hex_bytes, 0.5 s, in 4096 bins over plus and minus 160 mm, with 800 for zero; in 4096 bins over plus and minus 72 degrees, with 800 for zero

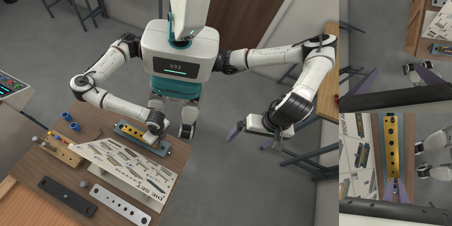R -32 841 288, 0 100 0, 62 0 79, 12. L 320 612 213, 0 100 0, -98 0 19, 128. Base. Camera 910, 3 88 48, 100 -4 0

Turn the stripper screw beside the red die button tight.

8008008008007FEE6CFFD800800800800800800000800800800
